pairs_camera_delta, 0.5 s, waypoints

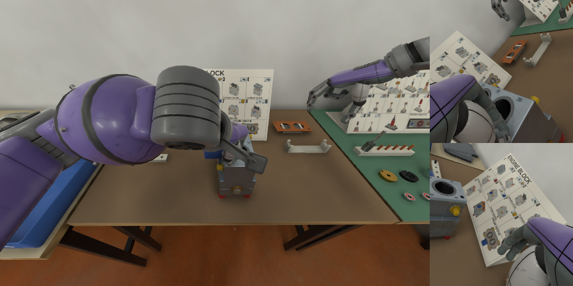R 317 -87 403, 0 71 71, -71 -50 50, 71, tips 15 4 124, 24 89 125, 6 89 125, -10 40 66. L 41 42 349, 2 69 73, -50 63 -59, 0, tips 16 -42 122, 17 -53 124, 7 -45 63, -10 -43 56. Base. Head 0 45. Camera 1266, 0 -71 -71

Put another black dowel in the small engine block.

R: position x=-1 y=+0 z=+1 grip=+1 thumb thumb_x=+0 thumb_y=+0 thumb_z=+0 index index_x=+0 index_y=+0 index_z=+0 middle middle_x=+0 middle_y=+0 middle_z=+0 ring ring_x=+0 ring_y=+0 ring_z=+0 | L: position x=-2 y=+0 z=+0 rotation rx=-0.1 ry=-0.2 rz=+0.1 grip=+13 thumb thumb_x=-1 thumb_y=+16 thumb_z=+2 index index_x=-2 index_y=-15 index_z=+1 middle middle_x=-1 middle_y=+2 middle_z=+10 ring ring_x=+0 ring_y=+3 ring_z=+9 | base forward=+0 left=+0 turn_left=+0.0 | head pan=+0.0 tilt=-0.1
